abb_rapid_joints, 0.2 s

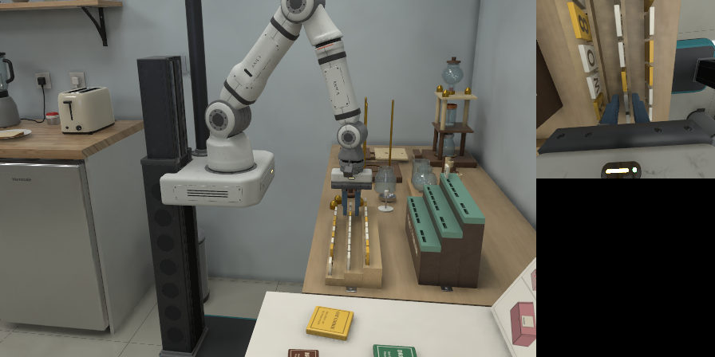R joints 16 33 131 0 16 -106, 438 -108 61, 1 0 -100, -100 0 -1, 22. Torso joints 541. Base. Camera 445 -1396 577, -18 93 -31, 98 18 -3
MoveAbsJ [16.0,32.7,130.5,0.1,16.4,-106.3], vmax, fine, tool0;
g_MoveTo 22.0;
Set_torso [540.8];
Set_base [0.0,0.0,0.0];

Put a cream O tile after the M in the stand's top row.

g_MoveTo 0.0;
Set_base [0.3,0.0,0.0];
